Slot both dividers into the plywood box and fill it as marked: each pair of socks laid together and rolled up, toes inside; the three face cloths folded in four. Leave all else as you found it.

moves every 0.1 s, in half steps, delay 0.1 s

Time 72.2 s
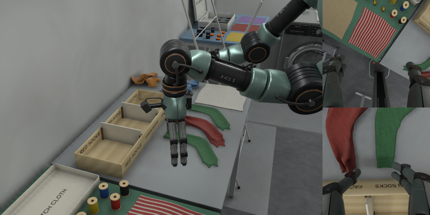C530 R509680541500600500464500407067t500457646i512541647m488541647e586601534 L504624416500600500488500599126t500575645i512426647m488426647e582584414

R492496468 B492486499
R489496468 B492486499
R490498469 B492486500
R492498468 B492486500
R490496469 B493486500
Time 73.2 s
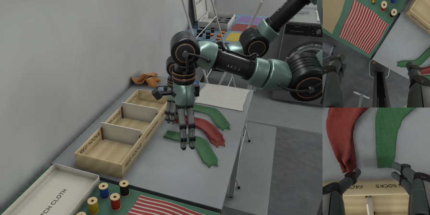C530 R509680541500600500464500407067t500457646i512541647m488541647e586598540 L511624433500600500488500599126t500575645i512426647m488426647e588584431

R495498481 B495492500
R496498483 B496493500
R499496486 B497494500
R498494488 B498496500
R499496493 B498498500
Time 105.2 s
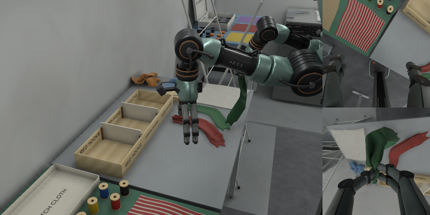C530 R578634554474588539460527412000t500493643i512509645m488509645e668609541 L513624437500600500488500599126t500575645i512426647m488426647e590584434

hold
hold
hold
hold
hold
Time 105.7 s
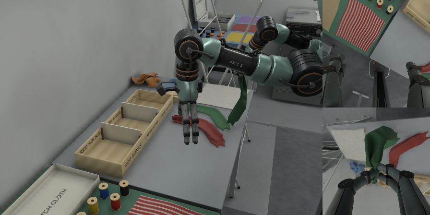C530 R578634554474588539460527412000t500493643i512509645m488509645e668609541 L513624437500600500488500599126t500575645i512426647m488426647e590584434

hold
hold
hold
hold
hold
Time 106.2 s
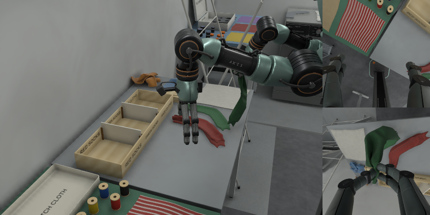C530 R578634554474588539460527412000t500493643i512509645m488509645e668609541 L513624437500600500488500599126t500575645i512426647m488426647e590584434

hold
hold
hold
hold
hold
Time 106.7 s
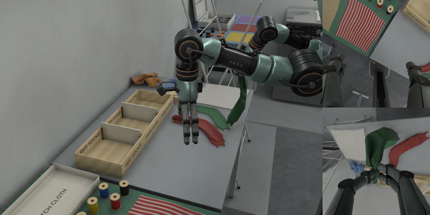C530 R578634554474588539460527412000t500493643i512509645m488509645e668609541 L513624437500600500488500599126t500575645i512426647m488426647e590584434

hold
hold
hold
hold
hold
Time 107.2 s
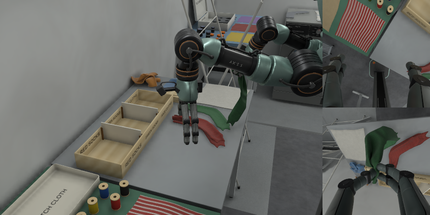C530 R578634554474588539460527412000t500493643i512509645m488509645e668609541 L513624437500600500488500599126t500575645i512426647m488426647e590584434

hold
hold
R502500496
R502502493
R500506490
R500508487
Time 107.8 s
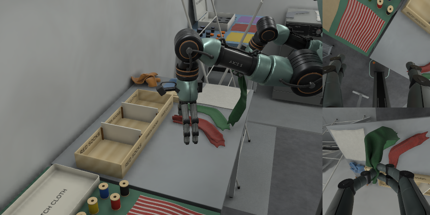C530 R578635554474588539460527412000t500493643i512509645m488509645e668609538 L513624437500600500488500599126t500575645i512426647m488426647e590584434

R498508488
R499510493
R497514500
R495516507498500501500
R490518516498498504500
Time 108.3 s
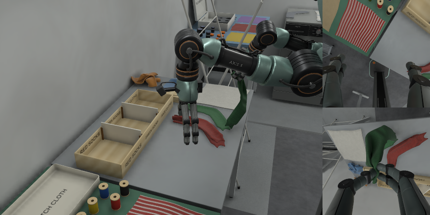C530 R577638552474588539460527412000t500493643i512509645m488509645e668609534 L513624437500600500488500599126t500575645i512426647m488426647e590584434

R484522521498498504500
R481524524497500503500
R479524525495500504500
R478524523
R478526523496498501500
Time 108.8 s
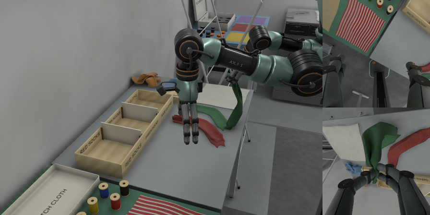C530 R571645558471588536460523411000t500493643i512509645m488509645e664608557 L513624437500600500488500599126t500575645i512426647m488426647e590584434

R479526525494498499500
R479526528493498498500
R475528529493500498500
R473528530493500498500
R473528530493498498500
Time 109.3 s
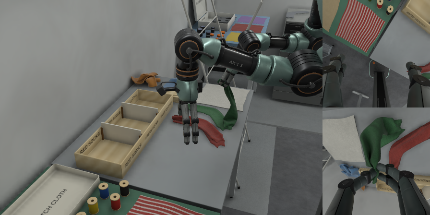C530 R565653565471590532461519410000t500493643i512509645m488509645e657605571 L513624437500600500488500599126t500575645i512426647m488426647e590584434

R473528527493498498500
R475526529493500498500
R472524529493500498500
R470526530495500497500
R469524528495500497500
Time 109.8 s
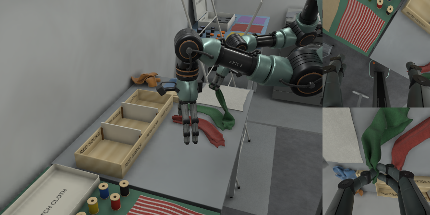C530 R555662574474593526462514409000t500493643i512509645m488509645e646601581 L513624437500600500488500599126t500575645i512426647m488426647e590584434

R470524527493498498500
R472524529493498498500
R473526527495500497500
R472526526495500497500
R474526525493500495500
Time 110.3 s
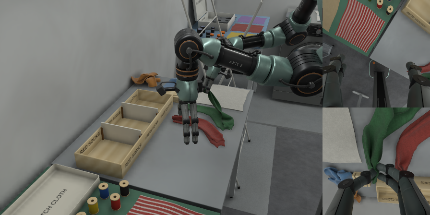C530 R547670582477595520463510408000t500493643i512509645m488509645e637601582 L513624437500600500488500599126t500575645i512426647m488426647e590584434

R475528526495500494500
R475528523495500494500
R477530522495500494500
R478528523495500494500
R479526522495500494500
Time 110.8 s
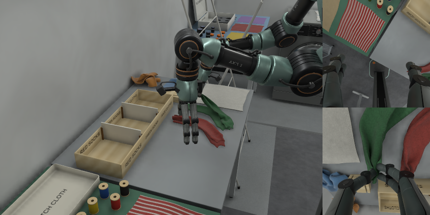C530 R540678589483598514463507407000t500493643i512509645m488509645e626602579 L513624437500600500488500599126t500575645i512426647m488426647e590584434

R481524518495500494500
R484522516495500494500
R487520513494500492500
R488520510492500491500
R488518510492500491500
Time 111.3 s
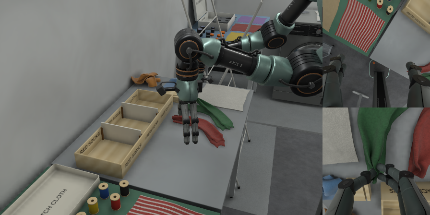C530 R535685594489599509464505407000t500493643i512509645m488509645e616602576 L513624437500600500488500599126t500575645i512426647m488426647e590584435

R490516510492500491500
R491514508492500491500
R494512505494500492500
R495508504495500494500
R498502501497500497500
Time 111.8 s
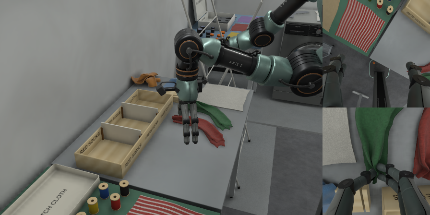C530 R532690596498600501464501407000t500493643i512509645m488509645e602597572 L512624437500600500488500599126t500575645i512426647m488426647e590584435

hold
hold
R504496499
hold
hold
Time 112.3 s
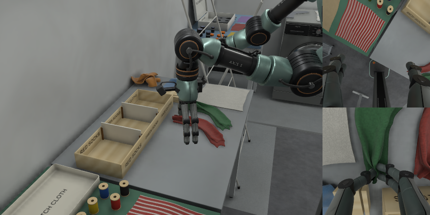C530 R531691597500600500464500407000t500493643i512509645m488509645e599596572 L513624437500600500488500599126t500575645i512426647m488426647e590584435

R503496497
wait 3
R503502500
R502508499
R500510497
R500510497
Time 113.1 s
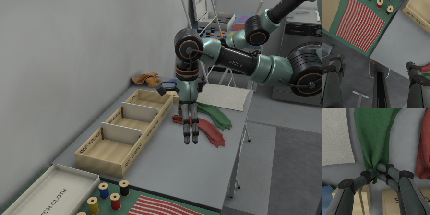C530 R531693597500600500464500407000t500493643i512509645m488509645e597596571 L513624437500600500488500599126t500575645i512426647m488426647e590584435

hold
R503498497m500497499
R504496499500500500500t500502500i500498500m500498500
Rt500495501i500503501m500503501
Rt500492502i500506501m500506501
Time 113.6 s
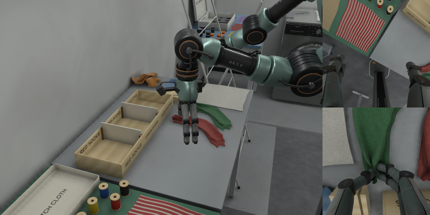C530 R531694597500600500464500407000t500493644i512509646m488509645e595594570 L513624437500600500488500599126t500575645i512426647m488426647e590584435

Rt500491501i500506501m500506501
Rt500495501
Rt500495500i500504500m500504500
Rt500496500i500505500m500505500
hold
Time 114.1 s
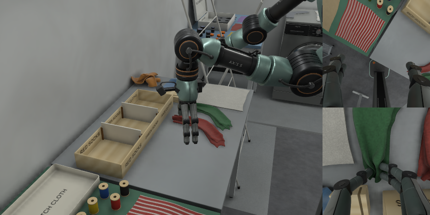C530 R531694597500600500464500407016t500483645i512516646m488516646e594594570 L513624437500600500488500599126t500575645i512426647m488426647e590584435

hold
Rt500496500i500504500m500504500
Rt500495500i500504500m500504500
hold
Ri500502500
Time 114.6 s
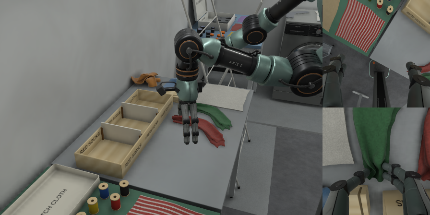C530 R531694597500600500464500407029t500476645i512522646m488522646e594594570 L513624437500600500488500599126t500575645i512426647m488426647e590584435

Rt500496500i500505500m500504500
Ri500504500m500504500
hold
hold
Rt500497500i500503500m500503500
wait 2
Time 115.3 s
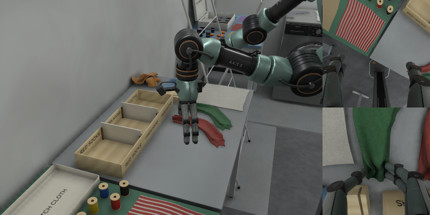C530 R531694597500600500464500407039t500471645i512527647m488527646e594594570 L513624437500600500488500599126t500575645i512426647m488426647e590584435

hold
Rt500499500i500501500m500502500
Ri500501500
Rm500501500
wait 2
R503490497t500499500i500501500m500501500
R503482497t500497500i500503500m500502500
R505474496
R506468495i500503500m500502500
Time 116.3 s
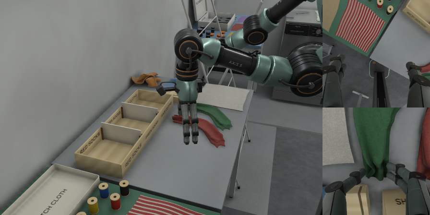C530 R531692597500600500464500407046t500468645i512531647m488531646e598596571 L512624437500600500488500599126t500575645i512426647m488426647e590584435

R506462495m500502500
R507462496t500499500i500501500
R514462489500496500500
R520462481500490500500
R529462476500484500500
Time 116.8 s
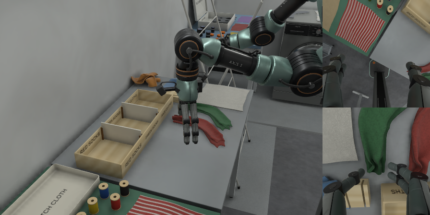C530 R533683595500600500466500406050t500466645i512533647m488533646e608598576 L513624437500600500488500599126t500575645i512426647m488426647e590584435

R535462471500480500500
R532468473500482500500
R525476480499486498500
R514488489
hold
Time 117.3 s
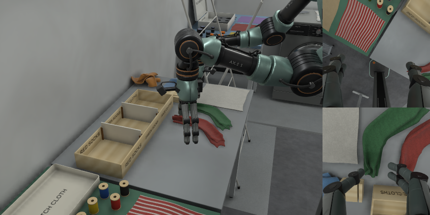C530 R540675589500600500480500402050t500466645i512533647m488533646e617599580 L513624437500600500488500599126t500575645i512426647m488426647e590584434

R502498499500500500500
hold
hold
R506496492500498500500
R507496484
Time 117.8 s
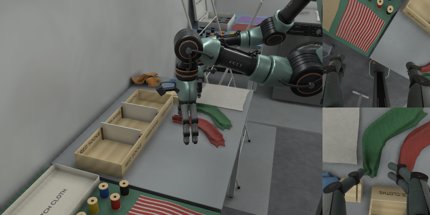C530 R540675589500600500481500402050t500466645i512533647m488533646e618599581 L512624437500600500488500599126t500575645i512426647m488426647e590584434

R510494471500496500500
R511494460500494500500
R513492447498490501500
R517492442500490500500
R517492436500490500500
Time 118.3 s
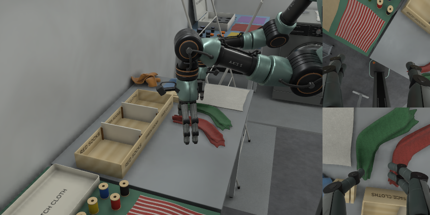C530 R542674580500600500486500401050t500466645i512533647m488533646e621602578 L513624437500600500488500599126t500575645i512426647m488426647e590584434

R518492431500488500500
R518492431500488500500
R518494431500488500500
R518496433500488500500
R517496439500488500500
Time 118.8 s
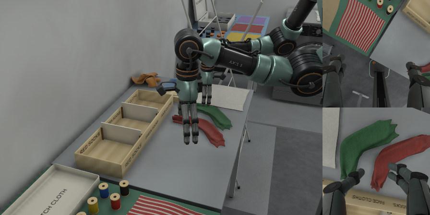C530 R547673561500600500498500400050t500466645i512533647m488533646e627609567 L513624437500600500488500599126t500575645i512426647m488426647e590584435

R517498439500490500500
R516502438500490500500
R517506436501488502500
R519510432503486500500
R519512429503488500500
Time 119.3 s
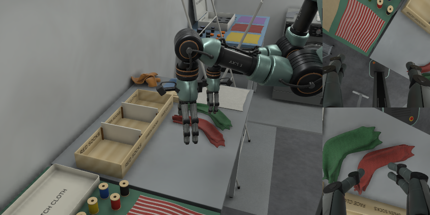C530 R551674544499600501509501400050t500466645i512533647m488533646e631614551 L513624437500600500488500599126t500575645i512426647m488426647e590584435

R518512431503488500500
R518514433504488502500
R516514440504488502500
R515514449503490500500
R513512456503492500500
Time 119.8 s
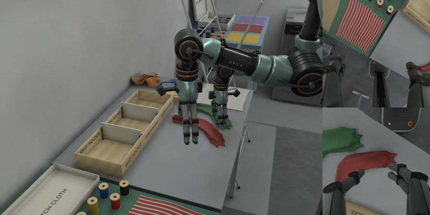C530 R555678527499600504520504402050t500466645i512533647m488533646e635615532 L513624437500600500488500599126t500575645i512426647m488426647e590584435

R510508468503494500500
R507504481
R504500492500498500500
hold
R502498499
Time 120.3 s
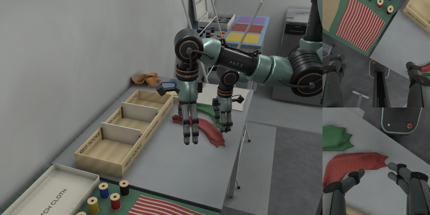C530 R557680521499600505524505403050t500466645i512533647m488533646e637615527 L513624437500600500488500599126t500575645i512426647m488426647e590584435

hold
hold
hold
R501500502
hold
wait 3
